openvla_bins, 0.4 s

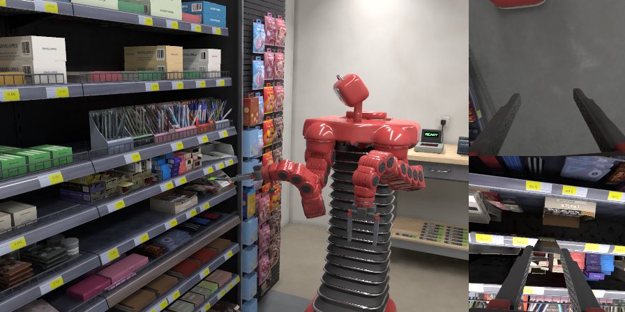R 9 99 1958, -87 17 46, -43 18 -88, 41. L 472 312 1623, 0 98 20, 88 9 -47, 80. Camera 633, 0 -98 -20

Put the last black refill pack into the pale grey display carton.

146 86 173 128 181 138 112 128 128 128 128 128 128 255
